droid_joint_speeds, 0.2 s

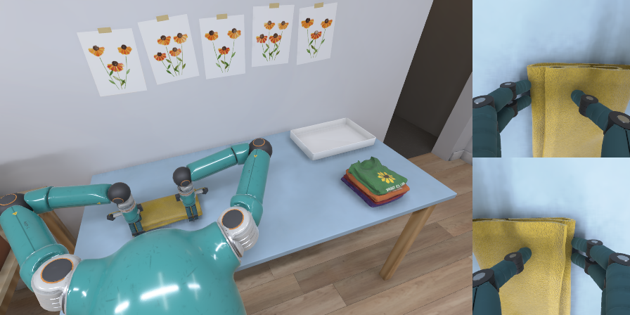R joints 121 66 -81 134 84 -83 -86, 419 -111 26, 19 1 -98, -98 -3 -19, 52, tips 0 -35 145, 12 34 146, -12 34 147. L joints 121 64 -80 134 -95 83 99, 412 103 27, 19 -1 -98, 98 3 19, 53, tips 0 35 145, 12 -34 147, -12 -34 146. Torso joints 321. Base. Camera -340 -129 843, 77 -20 -60, -30 -95 -6

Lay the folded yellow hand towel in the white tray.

[0.00, -0.02, 0.00, 0.01, 0.03, -0.02, 0.03, 0.59, 0.000, 0.000, 0.000, 0.000, 0.000, 0.000, 0.000, 0.000, 0.000, 0.10, 0.02, -0.12, 0.04, 0.05, -0.09, 0.03, 0.58, 0.000, 0.000, 0.000, 0.000, 0.000, 0.000, 0.000, 0.000, 0.000, -0.006, 0.000, 0.000, 0.00]
